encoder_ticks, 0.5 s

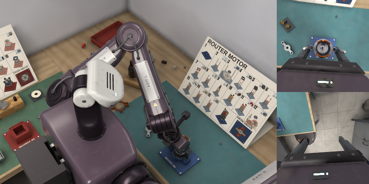R joints 4 141 -7 97 -81 51 96, 368 -492 338, 0 0 -100, 0 -100 0, 110. L joints 124 -4 -118 118 -63 -6 32, 403 -28 103, 44 2 -90, 5 -100 0, 85. Torso joints 736. Base. Camera -169 -537 1269, 38 53 -75, 81 -59 0
2097,3656,1967,3155,1130,2623,3144,110,3457,2003,711,3395,1333,1982,2407,85,736,0,0,2048

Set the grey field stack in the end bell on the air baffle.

2097,3656,1967,3155,1131,2623,3144,110,3437,1990,695,3385,1338,1965,2412,100,736,0,0,2048
